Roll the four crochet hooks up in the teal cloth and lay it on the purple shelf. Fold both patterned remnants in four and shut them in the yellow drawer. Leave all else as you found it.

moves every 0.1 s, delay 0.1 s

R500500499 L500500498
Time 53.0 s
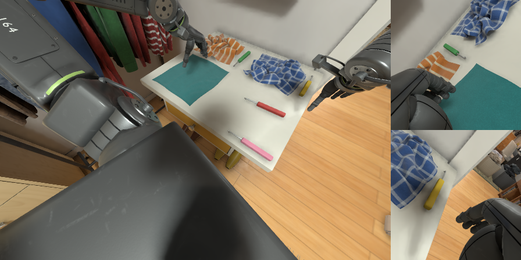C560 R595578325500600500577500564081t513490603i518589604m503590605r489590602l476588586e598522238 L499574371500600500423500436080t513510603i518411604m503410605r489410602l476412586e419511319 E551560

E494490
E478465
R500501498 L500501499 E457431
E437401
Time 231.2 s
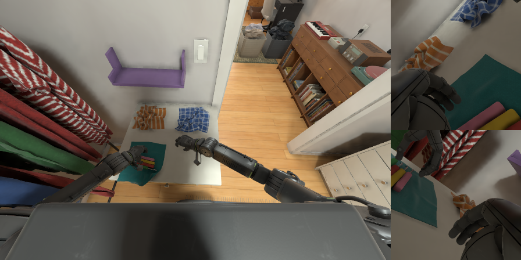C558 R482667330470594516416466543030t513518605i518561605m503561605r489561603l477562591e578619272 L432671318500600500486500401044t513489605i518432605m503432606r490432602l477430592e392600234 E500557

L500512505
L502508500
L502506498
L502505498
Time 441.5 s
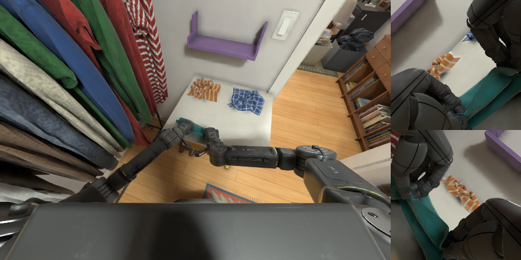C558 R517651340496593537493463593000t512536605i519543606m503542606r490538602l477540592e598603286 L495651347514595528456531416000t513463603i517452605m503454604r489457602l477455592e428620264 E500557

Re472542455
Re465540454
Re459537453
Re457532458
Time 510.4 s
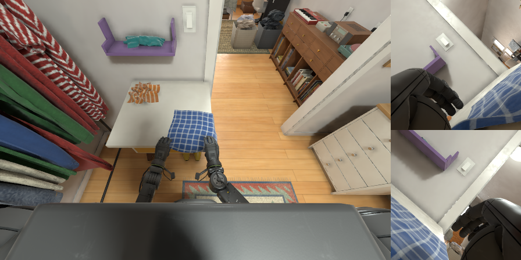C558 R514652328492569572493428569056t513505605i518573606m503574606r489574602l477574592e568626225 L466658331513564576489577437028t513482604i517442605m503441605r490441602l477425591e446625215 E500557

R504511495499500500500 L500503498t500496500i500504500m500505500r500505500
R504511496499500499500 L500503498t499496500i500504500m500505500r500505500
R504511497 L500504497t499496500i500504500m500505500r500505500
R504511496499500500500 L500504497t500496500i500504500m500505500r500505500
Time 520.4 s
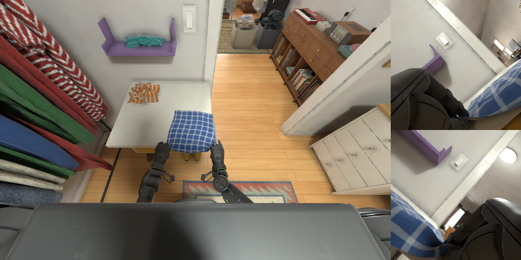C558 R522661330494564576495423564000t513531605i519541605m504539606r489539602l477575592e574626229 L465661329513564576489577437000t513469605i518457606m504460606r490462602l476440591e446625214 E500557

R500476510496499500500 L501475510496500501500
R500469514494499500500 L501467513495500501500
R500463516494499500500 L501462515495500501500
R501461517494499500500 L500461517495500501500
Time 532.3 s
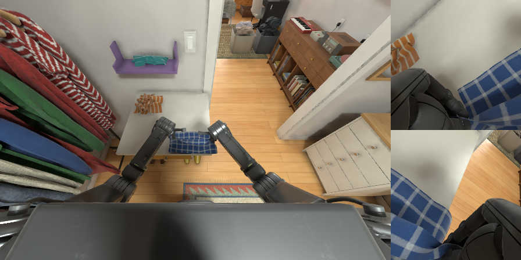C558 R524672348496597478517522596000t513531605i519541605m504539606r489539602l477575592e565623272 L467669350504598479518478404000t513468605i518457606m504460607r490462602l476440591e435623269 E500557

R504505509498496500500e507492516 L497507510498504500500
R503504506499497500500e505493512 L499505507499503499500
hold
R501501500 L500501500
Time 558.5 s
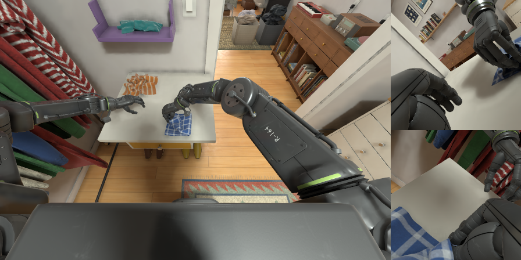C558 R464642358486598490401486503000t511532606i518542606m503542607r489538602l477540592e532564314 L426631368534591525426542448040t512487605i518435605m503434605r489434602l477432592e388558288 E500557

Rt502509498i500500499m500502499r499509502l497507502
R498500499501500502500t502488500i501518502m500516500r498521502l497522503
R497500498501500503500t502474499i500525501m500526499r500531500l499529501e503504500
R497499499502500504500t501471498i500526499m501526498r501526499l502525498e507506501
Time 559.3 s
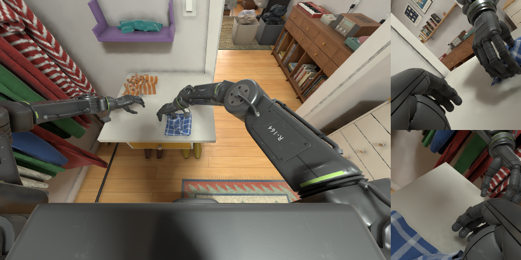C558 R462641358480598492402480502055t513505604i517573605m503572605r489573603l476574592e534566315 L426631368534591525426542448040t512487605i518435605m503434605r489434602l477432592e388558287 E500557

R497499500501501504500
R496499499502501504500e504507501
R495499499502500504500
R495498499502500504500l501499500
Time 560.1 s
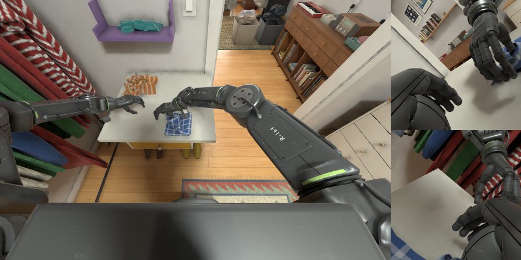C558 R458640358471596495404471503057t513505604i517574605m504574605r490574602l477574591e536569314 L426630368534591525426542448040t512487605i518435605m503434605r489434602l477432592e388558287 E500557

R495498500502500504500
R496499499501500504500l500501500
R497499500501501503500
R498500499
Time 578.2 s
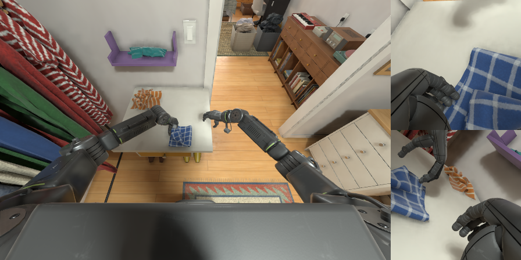C558 R520658366478597514418474551057t513505604i517574605m504574605r490574602l477576592e582609285 L465666359491597477464475410060t513497605i518425606m503425606r489425602l477424591e415599292 E500557

L493499499499487500500e497497501
L493499498499487500500l500501501
L493500498499489501500l499500500
L494502499499490501500l499499500
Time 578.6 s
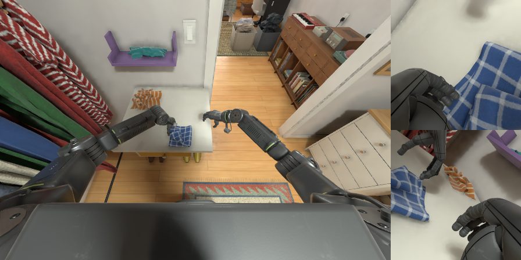C558 R520658366478597514418474551057t513505604i517574605m504574605r490574602l477576592e582609285 L463666358495596474479474406060t513498605i518425606m503425606r490424602l477424591e413599291 E500557

L496506499t500499500
L498510499
L499513499
L500514499
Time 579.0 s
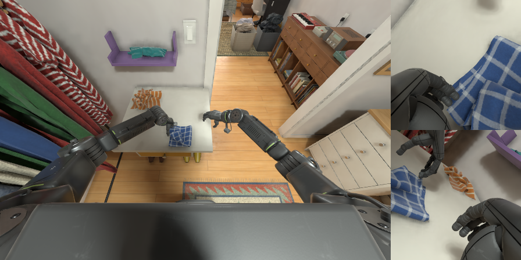C558 R520658366478597514418474551057t513505604i517574605m504574605r490574602l477576592e582609285 L461668358496596473487473405060t513497605i518425606m503425606r490424602l476423591e414600291 E500557

L500512499500500500500
L501509499
L500505499
hold
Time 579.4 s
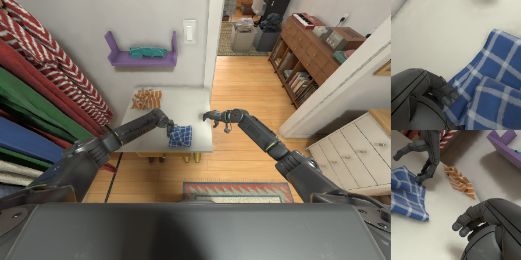C558 R520658366478597514418474551057t513505604i517574605m504574605r490574602l477576592e582609285 L461671358496596473487472405060t513497605i518425606m503425606r490424602l476423591e415601291 E500557

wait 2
L500501498
L500502496
L501502492
L501502490
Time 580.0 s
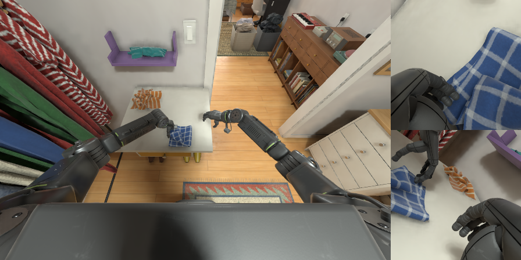C558 R520658366478597514418474551057t513505604i517574605m504574605r490574602l477575592e582609285 L461672358496596473487472405060t513497605i518425606m503425606r490424602l476423591e415601290 E500557

L501501488
L501501487
L502501487
L502500487
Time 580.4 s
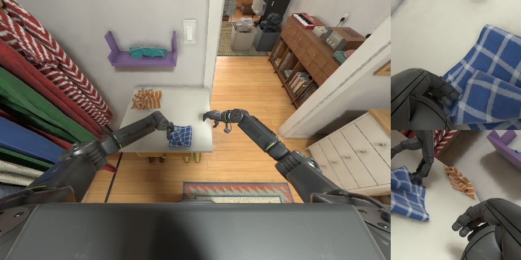C558 R520658366478597514418474551057t513505604i517574605m504574605r490574602l477576592e582609285 L461672354496596473487473405060t513497605i518425606m503425606r490424602l476423591e413602288 E500557

L502500487
L503500488
L505499489500503500500
L507498491500506500500
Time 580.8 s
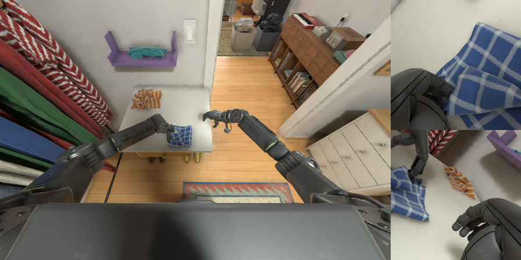C558 R520658366478597514418474551057t513505604i517574605m504574605r490574602l477576592e582609285 L462672350496596473487473405060t513497605i518425606m503425606r490424602l476423591e411602286 E500557

L509497492500508500500
L509496493500509500500
L507494494500510500500
L504492494500510500500
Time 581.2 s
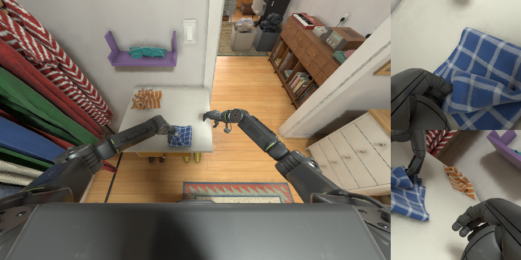C558 R520658366478597514418474551057t513505604i517574605m504574605r490574602l477576592e582609285 L465671347494596473478473406060t513497605i518425606m503425606r490424602l476423591e410602286 E500557

L502492495500509500500
L501493496500507500500
hold
hold
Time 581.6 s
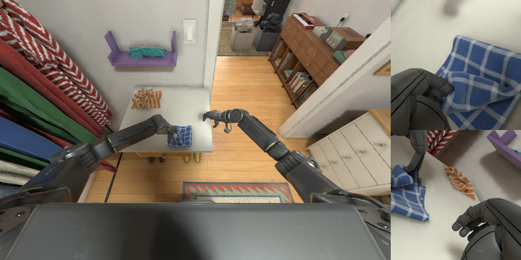C558 R520658366478597514418474551057t513505604i517574605m504574605r490574602l477575592e582609285 L465668346491596474469473409060t513497605i518425606m503425606r490424602l476423591e409601286 E500557

L501500499
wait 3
L500501499500501500500t500498500i500502500m500503500r500503500l500503501
L501501500t500496500i500504500m500505500r500505500l500505501
L501501501t500496500i500504500r500505500
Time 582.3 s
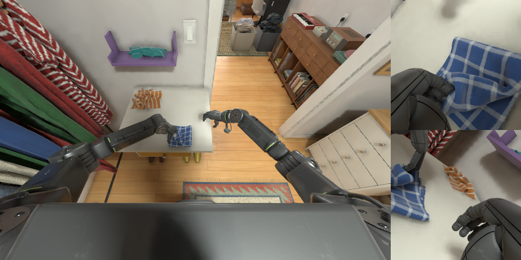C558 R520658366478597514418474551057t513505604i517574605m504574605r490574602l477576592e582609285 L465668346491596474468473409058t513496605i518426606m503426606r490425602l476424591e409600286 E500557

L502501502500501500500t500496500i500504500m500505500r500505500l500505500
Lt500496500i500504500m500505500r500505500l500504500
L501502502500502500500t500496500i500504500m500505500r500505500l500504500
L501502502t500496500i500505500m500506500r500505500l500504500
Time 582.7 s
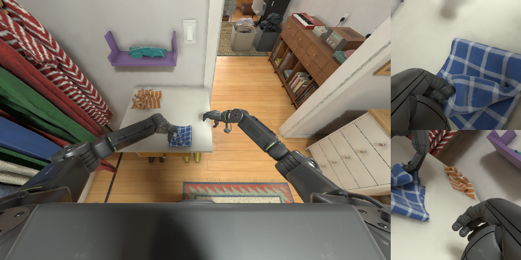C558 R520658366478597514418474551057t513505604i517574605m504574605r490574602l477576592e582609285 L466668347490596474467472410047t513491605i518431606m504432606r490432602l477431592e409600287 E500557

L502502502t500496500i500505500m500506500r500505500l500504500
L502501502500501500500t500496500i500505500m500506500r500505500l500504500
L502501502500502500500t500496500i500506500m500506500r500505500l500504500
L502502502t500496500i500506500m500506500r500505500l500504500
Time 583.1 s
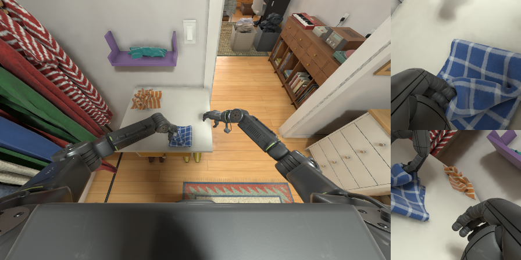C558 R520658366478597514418474551057t513505604i517574605m504574605r490574602l477576592e582609285 L466669348490596474465472411034t513486605i517438606m504440606r490439602l476436592e410600288 E500557

Lt500495500i500506500m500506500r500505500l500504500
L501502501500501500500t500495500i500506500m500506500r500505500l500505500
L501501501500502500500t500495500i500506500m500506500r500505500l501505500
L501502502t500495500i500506500m500506500r500505500l501506500
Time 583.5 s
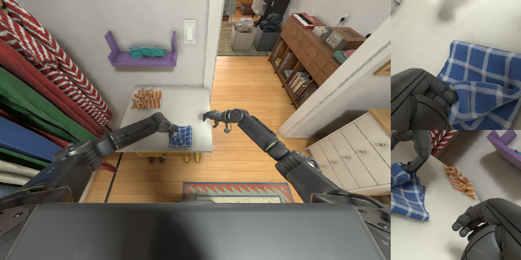C558 R520658366478597514418474551057t513505604i517574605m504574605r490574602l477576592e582609285 L466669349490596474463472411023t513481605i517444606m504447606r490444602l476441592e411601288 E500557

L501502502t500495500i500506500m500506500r500505500l500506500
L502502502500501500500t500495500i500506500m500506500r500505500l500506500
Lt500495500i500506500m500507500r500505500l500506500
L502501501501502500500t500494500i500507500m500507499r500505500l500506500
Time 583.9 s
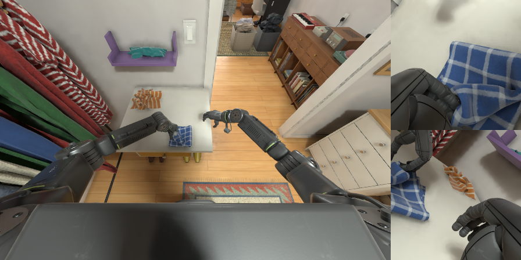C558 R520658366478597514418474551057t513505604i517574605m504574605r490574602l477576592e582609285 L467670350489596474462472412010t513476605i517451606m504454606r490450602l477449592e412600289 E500557

L502502501t500494500i500507499m500507499r500505500l500506500
L501502501t500494500i500507498r500505500l500506500
L501502501500501500500t500494499i500506498r500505500l500506500
Lt500493499r500505500l500505500
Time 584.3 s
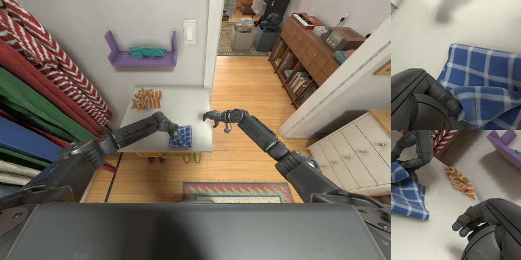C558 R520658366478597514418474551057t513505604i517574605m504574605r490574602l477576592e582609285 L467670350489596475460473412000t513471605i518459605m503460606r490456602l476456592e412601289 E500557

Lt499492499r500505500
Lt500494498i499501499m500502499
Lt500489496i499505498m500504498
Lt501484494i499508497m501505497
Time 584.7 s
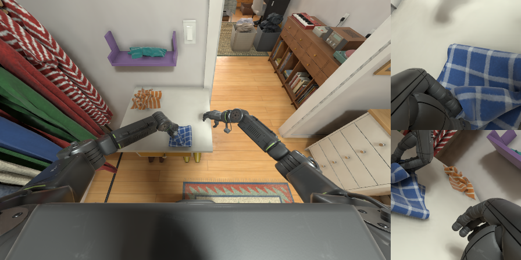C558 R520658366478597514418474551057t513505604i517574605m504574605r490574602l477575592e582609285 L467670351489596475460473413000t513469605i518457605m503460606r490462602l476460592e413601289 E500557

hold
hold
hold
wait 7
L500499498500503500500
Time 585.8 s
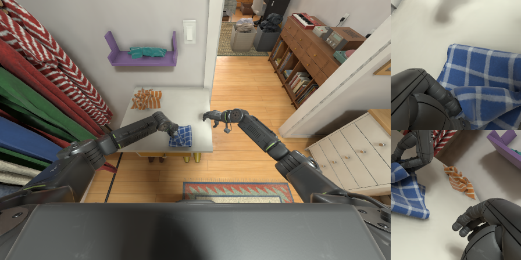C558 R520658366478597514418474551057t513505604i517574605m504574605r490574602l477576592e582609285 L467670351489596475460473413000t513468605i518458605m504460606r490462602l476460592e413601289 E500557

L500498498501507500500
L500496497501512499500e493492503
L500495496502515499500e492491503
L500494495502517498500
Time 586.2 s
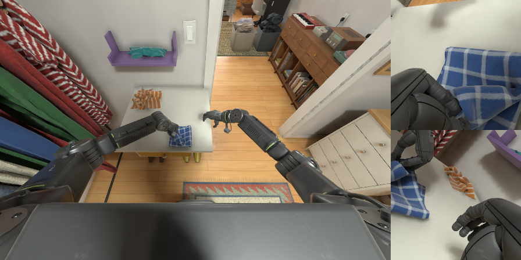C558 R520658366478597514418474551057t513505604i517574605m504574605r490574602l477576592e582609285 L467669350487596477452473417000t513468605i518458605m504460606r490462602l476460592e412600289 E500557

L499495494502518498500
L500494495502518498500
L499494495502518498500
L499494495502518498500
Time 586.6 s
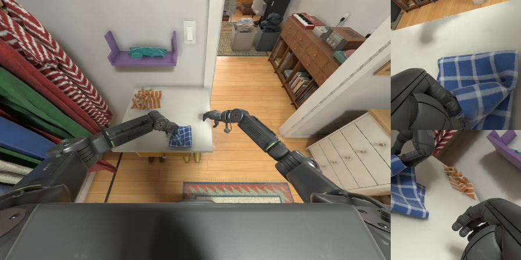C558 R520658366478597514418474551057t513505604i517574605m504574605r490574602l477575592e582609285 L467667349485597483435477428000t513468605i518458605m504460606r490462602l476460592e409597289 E500557

L499495495501518498500
L499496496501518498500
L499498496501518498500
L499500497501518497500
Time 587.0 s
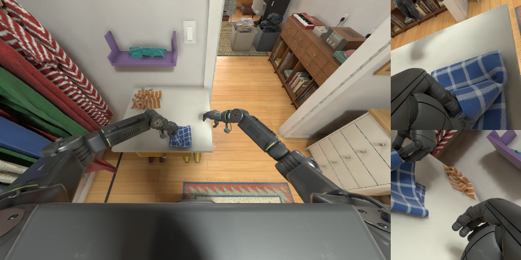C558 R520658366478597514418474551057t513505604i517574605m504574605r490574602l477576592e582609285 L466665348484598488418480446000t513468605i518458605m504460606r490462602l476460592e406595289 E500557

L499501497501518497500
L498502498501518497500
L498502498502518497500
L498502498501518497500
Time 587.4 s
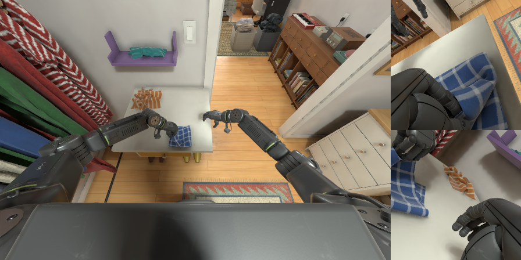C558 R520658366478597514418474551057t513505604i517574605m504574605r490574602l477576592e582609285 L466665347485599493409483462000t513468605i518458605m504460606r490462602l476460592e406594289 E500557

L499502497501518497500
L499501497501518497500
L499501497501517497500
L498501498501515497500
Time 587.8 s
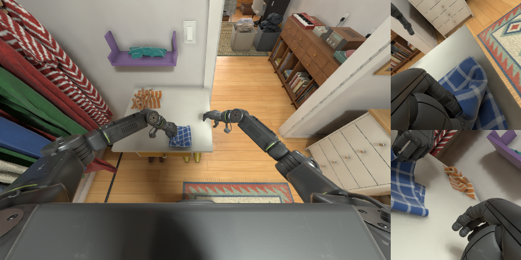C558 R520658366478597514418474551057t513505604i517574605m504574605r490574602l477576592e582609285 L465666347488599497402488485000t513468605i518458605m504460606r490462602l476460592e407595290 E500557

L499502498501511498500
L499501499501507499500
L500501499
hold
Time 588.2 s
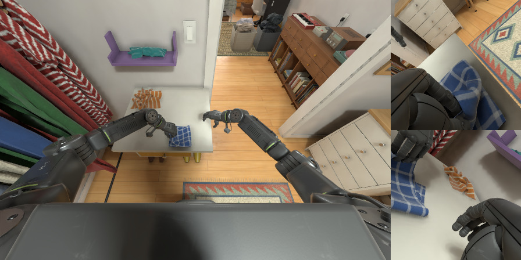C558 R520658366478597514418474551057t513505604i517574605m504574605r490574602l477576592e582609285 L465666346490599500401490496000t513468605i518458605m504460606r490462602l476460592e408595290 E500557

hold
hold
R494502497501498502500t500506500i500495500m500494500r500495500l500495500 L500501499500500497500
R487504494502497504500t500512500i500489500m500489500r500489500l500489500 L499501500500500494500
R477508490503495506500t500512500i500488500m500488500r500488500l500489500 L498501501500500490500
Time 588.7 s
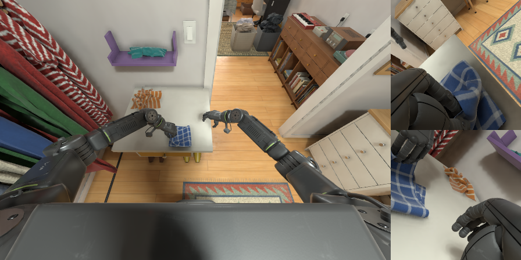C558 R518658366477596514418473550051t513507604i517571605m504571605r490571602l477572592e582609285 L465666346491600500400491496000t513468605i518458605m504460606r490462602l476460592e408595290 E500557

R469510487504493508500t500504500i500495500m500495500r500494500l500496500 L497502501500500487500
R463511485504492509500t500505500i500498500r500495500l500496500 L497502501501500485500
R462511485505491510500t499500500i500497500m500498500l500499500 L497502501501500485500
R462512484505491510500t500504500i500496500m500496500r500497500l500497500 L497502501501500485500
